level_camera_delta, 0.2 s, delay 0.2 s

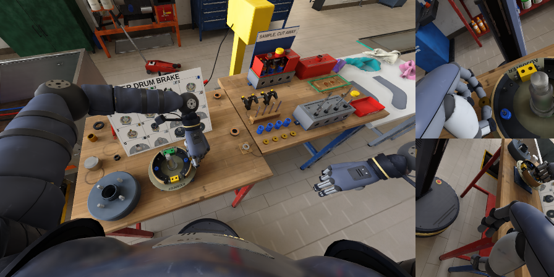R 395 515 141, 0 100 0, -99 0 -11, 36, tips 15 21 124, 24 72 126, 6 72 125, -10 40 66, -21 39 59. L -62 550 268, -15 99 -8, -45 0 90, 5, tips 18 -32 106, 18 -60 108, 7 -45 64, -10 -42 57, -22 -42 52. Base. Head 4 56. Camera 1501, 0 83 56, 100 0 0

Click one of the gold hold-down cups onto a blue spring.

R500500500500500500501t499500500i500500500m500500500r500500499l499500500 L474506508500516501495t500498499i501505498m500500500r500499499l500500499 B500500500
